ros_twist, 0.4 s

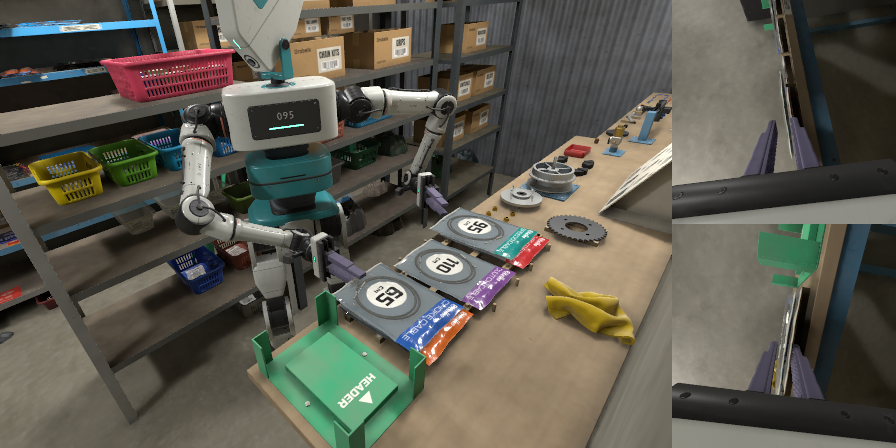R 510 95 31, 89 46 -1, -1 0 -100, 22. L 252 468 34, 100 -5 0, 0 0 -100, 22. Base. Camera 1199 -107 610, -85 19 -50, 25 97 -7

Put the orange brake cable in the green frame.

right_twist: {linear: {x: 0.000, y: 0.000, z: 0.000}, angular: {x: 0.00, y: 0.00, z: 0.00}}
right_gripper: {position: 0.000}
left_twist: {linear: {x: 0.000, y: 0.000, z: 0.000}, angular: {x: 0.00, y: 0.00, z: 0.00}}
left_gripper: {position: 0.022}
cmd_vel: {linear: {x: 0.000, y: 0.000}, angular: {z: 0.000}}
